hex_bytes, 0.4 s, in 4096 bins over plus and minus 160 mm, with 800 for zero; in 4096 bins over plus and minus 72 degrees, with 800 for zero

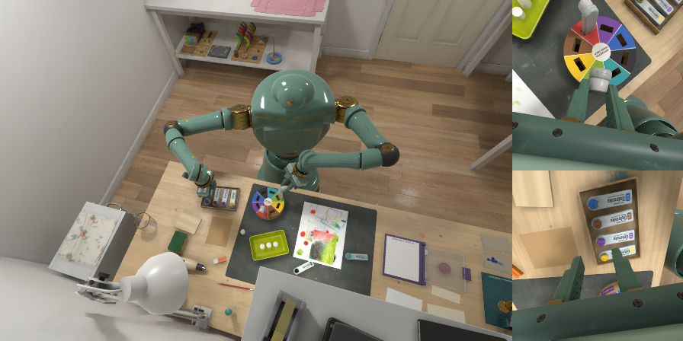R -310 1129 478, 0 100 0, 12 0 99, 38. L 36 1153 501, -49 85 -19, -39 -2 92, 23. Base. Camera 2060, -8 89 46, 100 9 0

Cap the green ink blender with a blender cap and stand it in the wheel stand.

800800800800800800A7181580080F8067FF820FFF800800800
